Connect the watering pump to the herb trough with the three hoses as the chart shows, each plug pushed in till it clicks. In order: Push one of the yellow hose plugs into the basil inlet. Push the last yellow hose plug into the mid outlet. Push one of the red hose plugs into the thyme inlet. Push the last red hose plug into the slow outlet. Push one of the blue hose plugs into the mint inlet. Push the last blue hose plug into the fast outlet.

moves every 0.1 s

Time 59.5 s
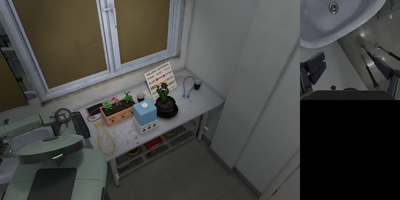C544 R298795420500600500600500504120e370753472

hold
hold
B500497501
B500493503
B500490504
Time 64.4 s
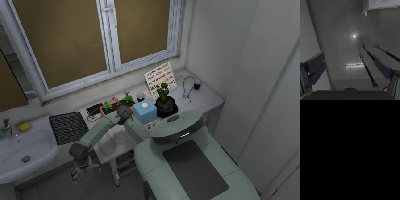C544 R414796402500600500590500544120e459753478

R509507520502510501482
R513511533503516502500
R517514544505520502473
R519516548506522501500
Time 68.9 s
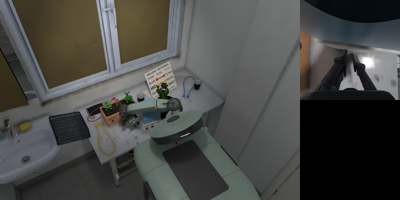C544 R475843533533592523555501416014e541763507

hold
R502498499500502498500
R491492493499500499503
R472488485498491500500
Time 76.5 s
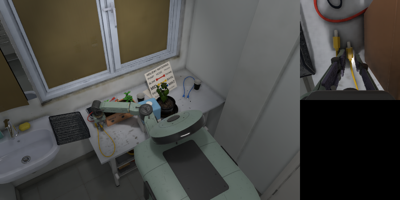C544 R404845533498599511589497545024e494780509

R500502500
R500504500
R500506500
R500505500
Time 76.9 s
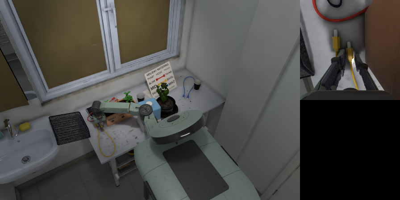C544 R404846533497599511589497545024e494781509

hold
hold
R501503500500500500476
R501502500
R500496500
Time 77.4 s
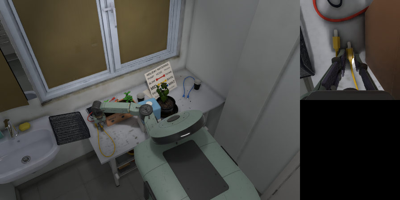C544 R403847533497599510589498545020e494781509

R501488500
R500480500
R500477500
R499481500
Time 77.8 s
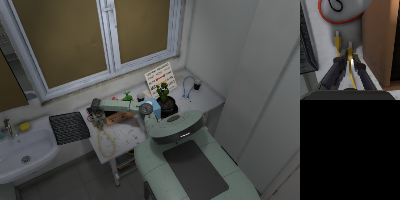C544 R404841533497599511589498545016e494777509

R500487500
R500494500
hold
hold
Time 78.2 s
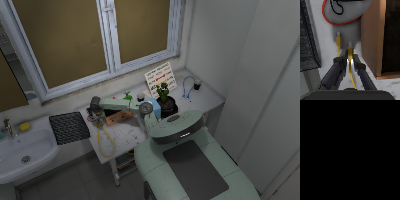C544 R404836533497599511589498545016e494776508

R504498489500497500500
R509495477500493500500
R515492465500490499500
R523491459501490497500
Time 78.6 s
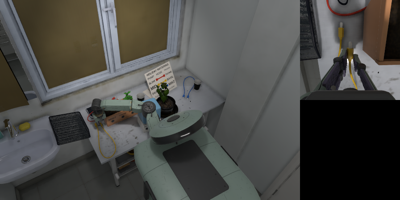C544 R406835526496599511586497551016e500773510

R536493463504495492500
R548496474506502488500
R555500492508508484500
R559502508509511482500
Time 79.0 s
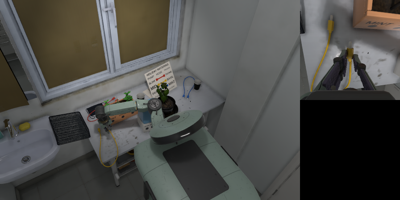C544 R426832513511597520583480552016e509765509

R557502523509508482500
R553501534508504484500
R546500542507500487500
R542500547506497489500
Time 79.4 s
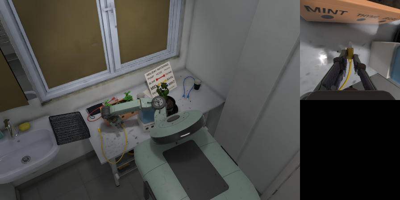C544 R449833526534589530579456542016e517760508

R539500548506496490500
R537502546505496491500
R531506537504496493500
R526510529503497495500
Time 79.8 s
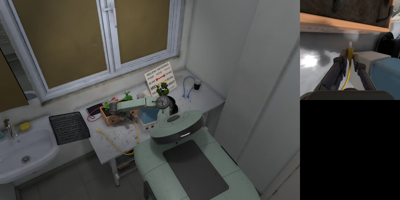C544 R464834545543582538570443543016e524759508

R519511519
R513510511
R506506504
R502503502
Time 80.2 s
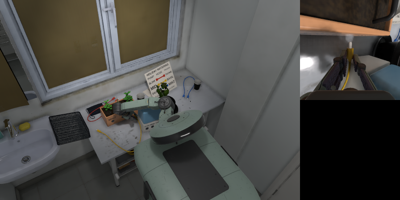C544 R471838551544581539568441543016e527761508

hold
hold
hold
hold
R498499504501499500500
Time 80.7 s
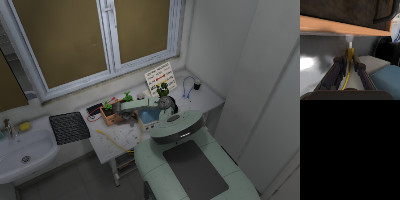C544 R470838551544580540568441543016e527761508

R496499508501498501500
R496500509
R496500507
R496500506
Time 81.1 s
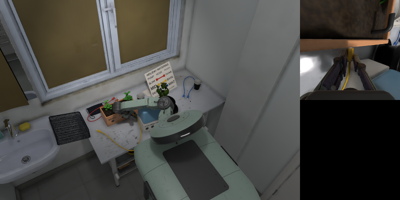C544 R469838554543581541568441544016e526761508

R497500505
R499501504
R500501503501500500500
R500501502
hold
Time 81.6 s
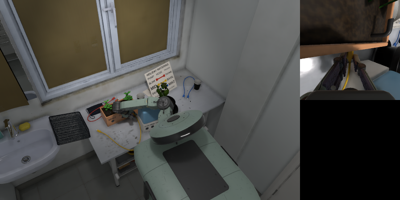C544 R468838555543580541568441544016e525761509

hold
R501502501
R501504501
R500504503
R498503505
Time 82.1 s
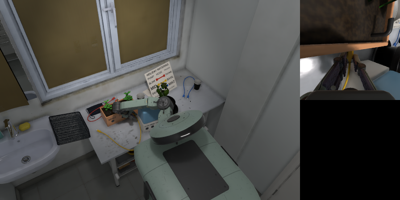C544 R468838555543580542568441543016e525761509

R498503505
hold
hold
R499502503
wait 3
R499503502
R499502502
R499501502
hold
R500501503
